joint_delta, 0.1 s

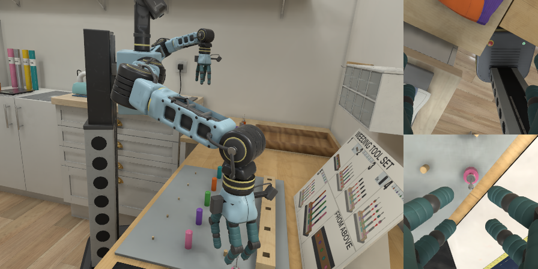R joints 78 105 -95 62 101 -77 33, 221 -737 82, 0 0 -100, 21 -98 0, 30, tips 18 -23 131, 19 23 131, -19 23 131, -19 -23 131. L joints 133 70 -106 121 -65 103 -38, 363 267 300, 0 0 -100, 0 -100 0, 112, tips 19 66 131, 19 -66 131, -19 -66 131, -19 66 131. Torso joints 623. Base. Camera 39 -1192 466, 22 93 -29, 98 -21 6

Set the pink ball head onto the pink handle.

R497495473497516526497501t500500500i500501500m500500500r500500500 B500500500
